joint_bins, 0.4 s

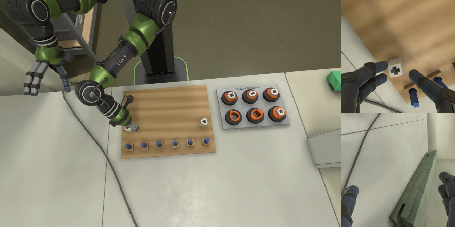R joints 14 -17 139 0 -103 0, 460 -318 255, 82 -21 -53, 51 -13 85, 126, tips 0 -75 146, 12 74 147, -12 74 147. L joints -41 32 55 -38 -91 -85, 550 -102 78, -2 -2 -100, 59 80 -3, 34, tips 0 26 146, 12 -24 147, -12 -25 147. Torso joints 645. Base. Camera 771 99 742, -36 -3 -93, 7 100 -6

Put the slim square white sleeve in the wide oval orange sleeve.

128 128 128 128 128 128 255 128 128 128 128 128 128 128 128 128 128 129 126 129 129 130 68 128 128 128 128 128 128 128 128 128 128 128 128 128
